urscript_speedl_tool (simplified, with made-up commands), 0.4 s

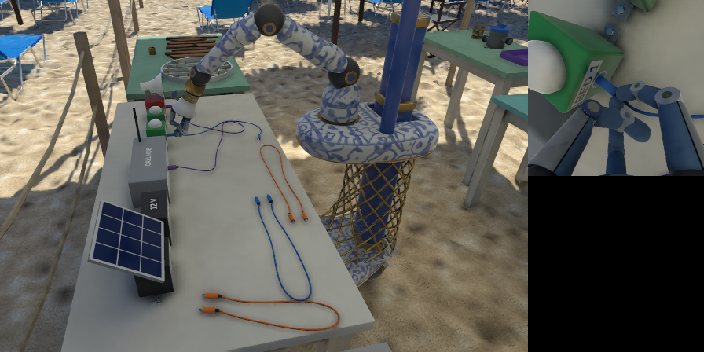R -339 685 1353, -45 89 -9, 87 46 18, 15, tips 0 29 101, 8 4 139, -7 4 139. Base. Camera 735, 0 54 84, 100 -1 0

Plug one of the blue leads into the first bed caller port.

speedl(in_tool([0.002, -0.023, 0.009, 0.00, 0.00, 0.00]), a=5)
rq_move(247)
set_thumb([0.000, 0.000, 0.000])
set_index([0.000, 0.000, 0.000])
set_middle([0.000, 0.000, 0.000])
set_base([-0.001, 0.000, -0.001])
